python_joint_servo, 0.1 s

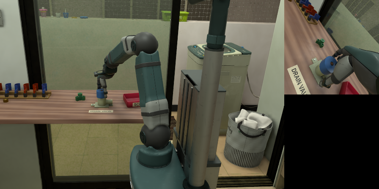R joints 68 13 106 24 0, 279 -511 82, 0 0 -100, 37 -93 0, 60, tips 15 -2 124, 17 102 124, 6 44 74. Torso joints 475. Base. Camera 218 878 622, -11 -92 -37, -99 10 4
arm.servo_j([1.194, 0.233, 1.846, 0.417, 0.004])
arm.gripper.move(0.060)
arm.move_thumb(0.015, -0.002, 0.124)
arm.move_index(0.017, 0.102, 0.124)
arm.move_middle(0.006, 0.044, 0.074)
torso.move(0.475)
base.move(0.000, 0.000, 0.000)

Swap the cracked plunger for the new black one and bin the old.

arm.servo_j([1.188, 0.257, 1.815, 0.423, -0.001])
arm.gripper.move(0.057)
arm.move_index(0.015, 0.096, 0.126)
arm.move_middle(0.006, 0.043, 0.074)
